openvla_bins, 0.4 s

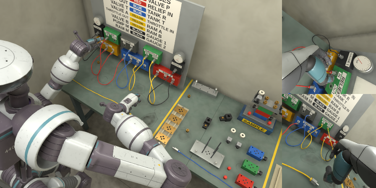R -44 72 1364, 22 35 91, 63 -77 14, 19, tips 24 31 133, 25 86 135, 9 55 93. L -290 -376 1563, 71 -47 53, 48 -23 -85, 36, tips 21 -30 153, 34 -87 154, 9 -86 154. Base. Camera 2067, 2 -59 -80

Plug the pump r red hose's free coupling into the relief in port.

128 128 128 128 128 128 42 128 128 128 128 128 128 128 128 128 141 127 135 126 129 127 81 128 128 128 128 128 128 128 128 128 128 128 128
